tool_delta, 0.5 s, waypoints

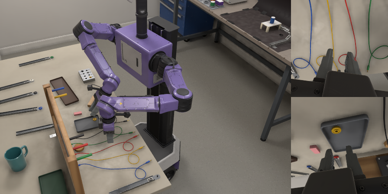R -295 1102 1205, -55 81 -21, 36 0 -93, 28. L -169 1049 962, 0 100 0, -9 0 100, 28. Base. Camera 1169, 0 64 77, 100 0 0

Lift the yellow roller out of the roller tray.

R528501536500500500500 L500500500 B500500500
